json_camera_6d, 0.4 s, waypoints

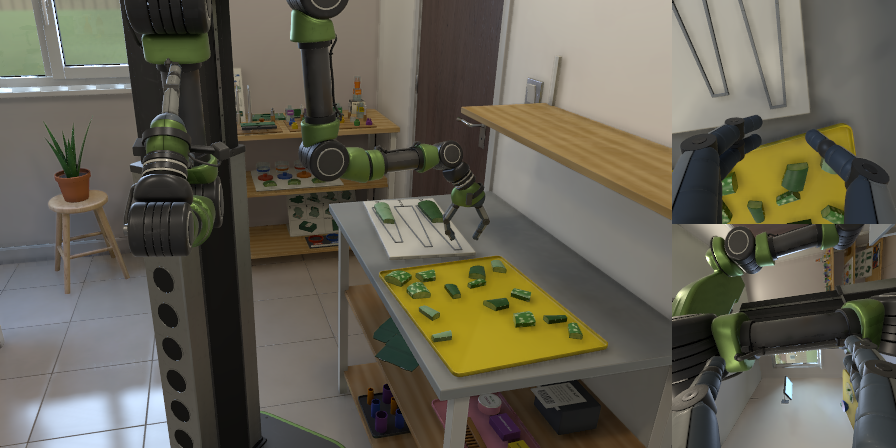R -249 -169 924, -10 -52 85, -6 86 52, 126, tips 0 -75 146, 12 74 147, -12 74 147. L 356 28 1622, -1 92 40, 99 6 -11, 47, tips 0 32 146, 12 -32 147, -12 -32 147. Base. Camera 1530, 0 -92 -39
{"right": {"position": [-0.249, -0.169, 0.924], "rotation": [0.993, -0.003, 0.118, -0.058, 0.855, 0.515], "gripper": 0.126, "thumb": [0.000, -0.075, 0.146], "index": [0.012, 0.074, 0.147], "middle": [-0.012, 0.074, 0.147]}, "left": {"position": [0.356, 0.028, 1.622], "rotation": [0.127, -0.393, 0.910, 0.992, 0.057, -0.114], "gripper": 0.047, "thumb": [0.000, 0.032, 0.146], "index": [0.012, -0.032, 0.147], "middle": [-0.012, -0.032, 0.147]}, "base": [0.000, 0.000, 0.000]}

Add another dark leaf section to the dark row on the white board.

{"right": {"position": [-0.249, -0.169, 0.924], "rotation": [0.993, -0.003, 0.117, -0.058, 0.855, 0.515], "gripper": 0.126, "thumb": [0.000, -0.075, 0.146], "index": [0.012, 0.074, 0.147], "middle": [-0.012, 0.074, 0.147]}, "left": {"position": [0.372, 0.086, 1.529], "rotation": [0.276, -0.378, 0.884, 0.961, 0.109, -0.253], "gripper": 0.047, "thumb": [0.000, 0.032, 0.146], "index": [0.012, -0.032, 0.147], "middle": [-0.012, -0.032, 0.147]}, "base": [0.000, 0.000, 0.000]}
